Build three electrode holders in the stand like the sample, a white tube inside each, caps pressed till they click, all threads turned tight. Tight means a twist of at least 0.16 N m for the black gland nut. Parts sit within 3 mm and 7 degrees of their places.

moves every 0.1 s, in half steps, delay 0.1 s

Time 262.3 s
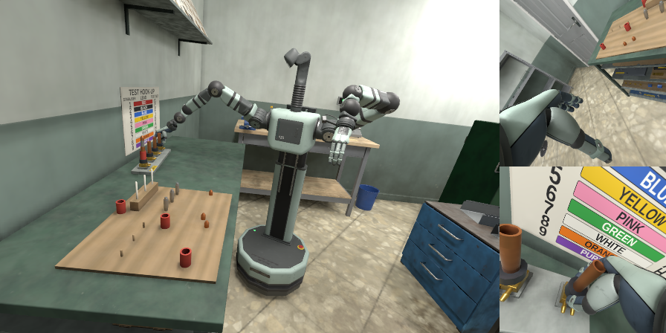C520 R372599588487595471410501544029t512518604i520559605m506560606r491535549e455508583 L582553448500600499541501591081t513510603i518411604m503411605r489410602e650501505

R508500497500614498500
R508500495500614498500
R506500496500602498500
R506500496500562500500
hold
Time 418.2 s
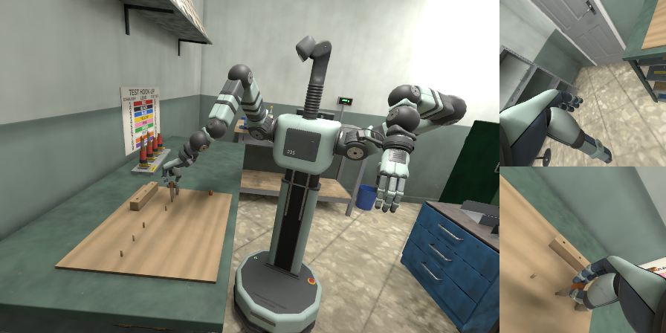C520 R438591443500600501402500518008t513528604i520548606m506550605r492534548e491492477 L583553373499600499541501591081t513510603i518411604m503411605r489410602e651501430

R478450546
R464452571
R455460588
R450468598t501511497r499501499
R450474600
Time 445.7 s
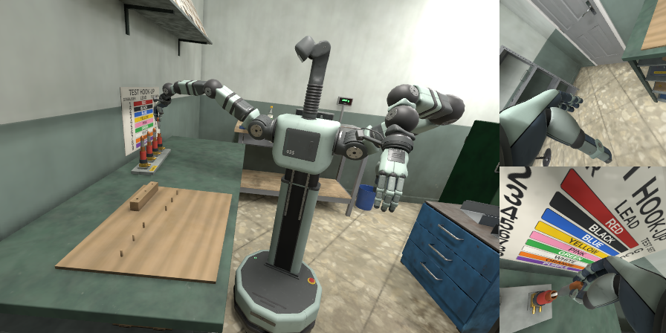C520 R371562588501600500423501564007t513528604i520550606m505546604r492536547e457508541 L582553373500600499541501591081t513510603i518411604m503411605r489410602e650501430

Rt503512497m500499500
hold
R502498504
R504496504
hold
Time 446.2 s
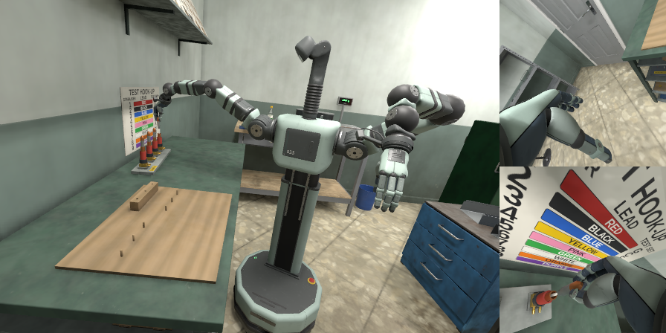C520 R371562588501600500423501564007t513528605i520550606m505547605r492536547e457508541 L582553373500600499541501591081t513510603i518411604m503411605r489410602e650501430

hold
hold
R504500502
R506508502502500504500
R506514500505500508500
R506512500
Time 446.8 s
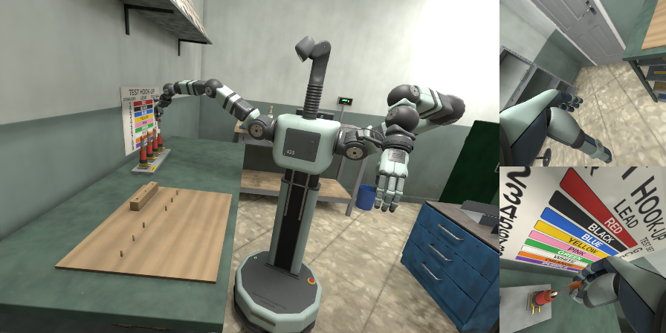C520 R372563588498600501423498564007t513528605i520550606m505547605r492536547e457507540 L582553373500600499541501591081t513510603i518411604m503411605r489410602e650501430

R506510500e493506491
R504510502e491510493
R502510502e492510495
R502510502
R502508502
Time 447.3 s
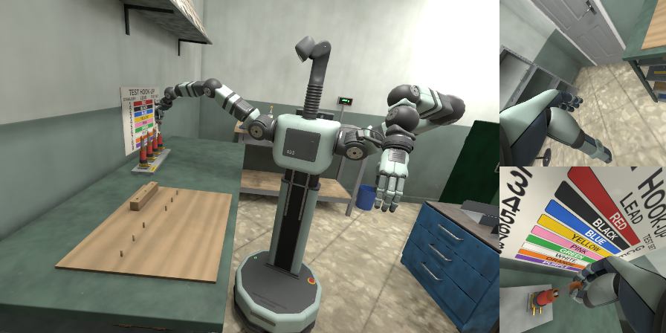C520 R372567588497600502423497564007t513528605i520550606m505547605r492536547e456508538 L582553373500600499541501591081t513510603i518411604m503411605r489410602e650501430

R502504502
hold
hold
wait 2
R504496500
hold
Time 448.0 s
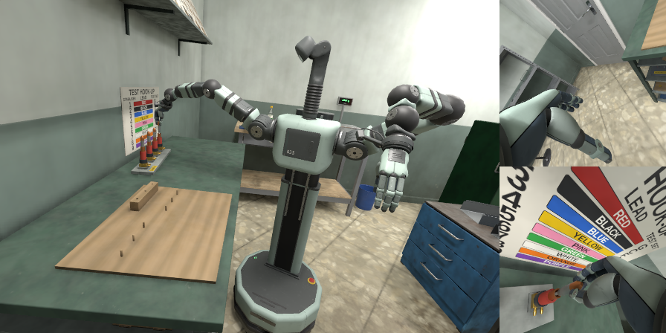C520 R372567588497600502423497564007t513528605i520550606m505547605r492536547e456509538 L582553373500600499541501591081t513510603i518411604m503411605r489410602e650501430

R504496500
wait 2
R504500500
R504504500502500502500
R504506502
R504506502
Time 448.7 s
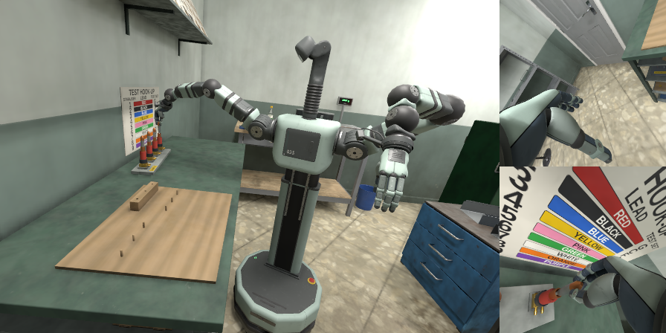C520 R372568588497600502423496564007t513528605i520550606m505547605r492536547e455508537 L582553373500600499541501591081t513510603i518411604m503411605r489410602e650501430

R502508502
R502510502
R504510502
R504508500
hold
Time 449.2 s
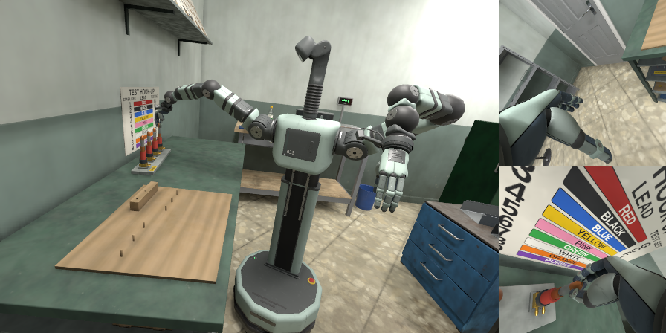C520 R372571588497600503423496564007t513528605i520550606m505547605r492536547e455509537 L582553373500600499541501591081t513510603i518411604m503411605r489410602e650501430

hold
R502498502
hold
hold
R504500502t502509497i498491497m501500500
